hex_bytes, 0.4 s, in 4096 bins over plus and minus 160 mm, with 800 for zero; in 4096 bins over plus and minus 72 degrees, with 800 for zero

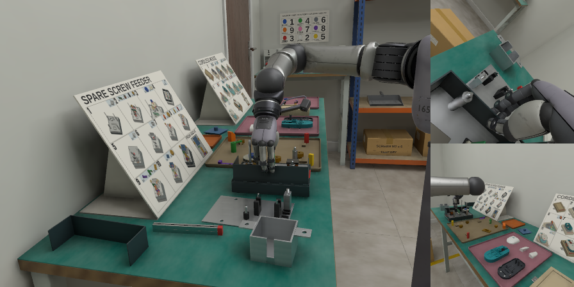R 103 300 744, 1 100 0, -33 1 -94, 1, tips 13 32 104, 20 44 105, 5 46 105, -9 36 47. Base. Camera 369, -2 30 95, 100 6 0

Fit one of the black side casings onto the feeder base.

800800800800800800E4E8017DB8038008378008018248018007F9821800800800
